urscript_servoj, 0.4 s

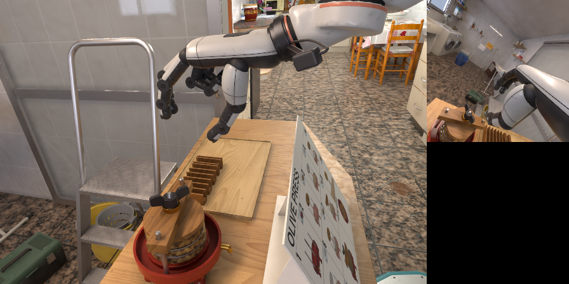R joints -39 17 90 -79 42 72, 716 377 355, 44 1 -90, 90 3 44, 70, tips 21 21 177, 34 112 178, 9 112 178, -14 57 94, -30 55 85. Torso joints 557. Base. Camera 481 781 555, 39 -79 -47, -91 -40 -7
servoj([-0.6866, 0.2995, 1.5691, -1.3755, 0.7255, 1.2511])
rq_move(124)
set_thumb([0.021, 0.021, 0.177])
set_index([0.034, 0.112, 0.178])
set_middle([0.009, 0.112, 0.178])
set_ring([-0.014, 0.057, 0.094])
set_little([-0.030, 0.055, 0.085])
set_torso([0.557])
set_base([0.000, 0.000, 0.0000])

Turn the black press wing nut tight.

halt
